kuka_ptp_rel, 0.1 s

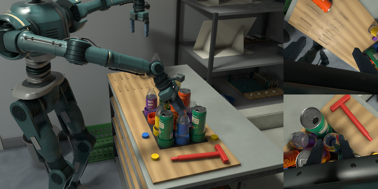R joints 87 5 -117 44 -100 43 -128, 718 -79 166, 57 2 -82, 2 -100 -1, 36. L joints 105 86 -90 111 -84 104 -94, 360 429 334, -1 0 -100, 87 -50 0, 110. Torso joints 466. Base. Camera 887 -1073 763, -29 84 -46, 95 32 -2

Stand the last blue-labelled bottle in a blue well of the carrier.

R: PTP_REL {A1 4.10, A2 2.88, A3 -2.77, A4 6.69, A5 1.20, A6 1.53, A7 4.78}
L: PTP_REL {A1 0.03, A2 -0.04, A3 0.04, A4 -0.11, A5 0.03, A6 0.07, A7 -0.06}
